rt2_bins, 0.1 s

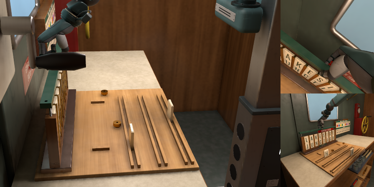R -98 771 221, -13 -1 -99, 0 100 -1, 14, tips 16 25 125, 16 62 126, 7 45 63. Base. Camera -1088 667 597, 89 -15 -43, -15 -99 3

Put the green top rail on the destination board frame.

0 128 126 128 128 128 128 255 128 128 128 128 128 128 128 128 128 128 128 128
